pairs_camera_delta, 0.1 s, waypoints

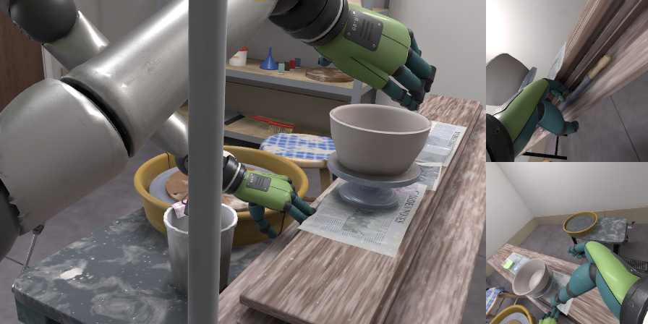R 160 -116 625, 17 23 96, 94 24 -23, 96, tips 15 -12 123, 21 106 124, 4 106 125, -13 107 122, -28 104 102. L 83 128 929, 40 72 57, -88 13 45, 59, tips 15 -13 125, 24 -94 125, 6 -80 126, -10 -40 66, -22 -39 60. Camera 1065, 4 -93 -37

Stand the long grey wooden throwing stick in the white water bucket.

R: position x=+0 y=+0 z=+0 | L: position x=+0 y=+0 z=+0 rotation rx=+0.0 ry=-0.1 rz=+0.0 grip=-1 thumb thumb_x=+0 thumb_y=-5 thumb_z=+0 index index_x=+0 index_y=-1 index_z=+0 middle middle_x=+1 middle_y=-2 middle_z=+0 ring ring_x=+0 ring_y=+0 ring_z=+0 little little_x=+0 little_y=+0 little_z=+0
